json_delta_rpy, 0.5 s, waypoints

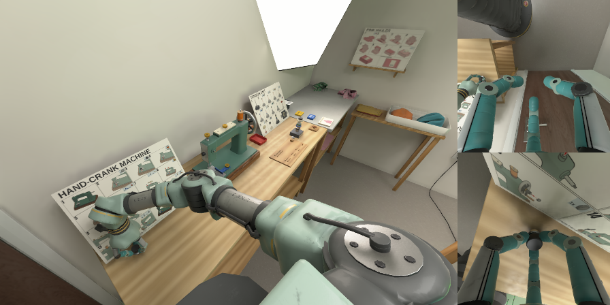R 541 21 33, 0 0 -100, 20 -98 0, 20, tips 0 -17 146, 16 10 146, -16 9 147. L 304 347 399, -1 1 -100, -65 76 1, 39, tips 0 28 146, 24 -14 146, -24 -14 146. Base. Head -39 38. Camera 93 -51 714, 61 -50 -62, -63 -78 0

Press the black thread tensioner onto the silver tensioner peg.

{"right": {"position": {"x": -0.2, "y": 0.5, "z": 106.5}, "grip": 0.04, "thumb": {"thumb_x": 0.0, "thumb_y": 18.0, "thumb_z": -9.8}, "index": {"index_x": -22.7, "index_y": -12.9, "index_z": -14.5}, "middle": {"middle_x": 24.1, "middle_y": -13.9, "middle_z": -16.1}}, "left": {"position": {"x": -0.1, "y": -0.2, "z": 0.1}, "rotation": {"roll": 0.1, "pitch": 0.0, "yaw": 0.0}, "thumb": {"thumb_x": 0.0, "thumb_y": -0.3, "thumb_z": 0.7}, "index": {"index_x": -0.3, "index_y": 0.5, "index_z": -0.2}, "middle": {"middle_x": -0.1, "middle_y": 0.0, "middle_z": 0.0}}, "base": {"forward": -0.1, "left": 0.0, "turn_left": 0.0}, "head": {"pan": 0.1, "tilt": 0.0}}
